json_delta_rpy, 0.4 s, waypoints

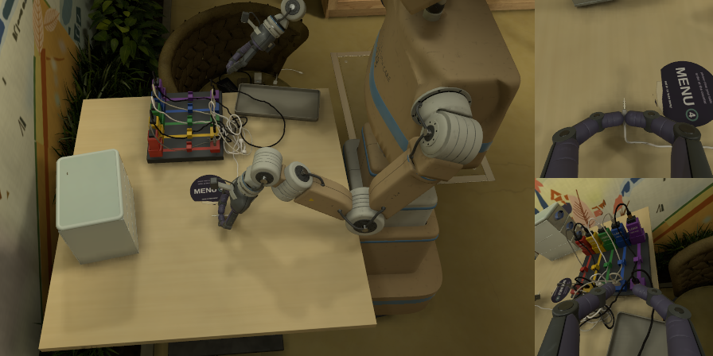R 481 -178 133, 74 34 -58, 8 -90 -42, 22, tips 0 -19 146, 0 19 147. L 513 245 19, 50 1 -87, 3 -100 0, 0, tips 0 9 130, 0 -8 131. Base. Camera 429 899 1124, -3 -57 -82, -100 4 1

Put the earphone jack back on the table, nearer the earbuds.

{"right": {"position": {"x": 0.1, "y": -0.1, "z": -0.1}, "index": {"index_x": 0.0, "index_y": 0.7, "index_z": -0.4}}, "left": {"position": {"x": -55.2, "y": -18.2, "z": 3.2}, "rotation": {"roll": 0.0, "pitch": -0.1, "yaw": -12.2}, "thumb": {"thumb_x": 0.0, "thumb_y": -11.7, "thumb_z": -8.6}, "index": {"index_x": 0.0, "index_y": 16.9, "index_z": -11.1}}}
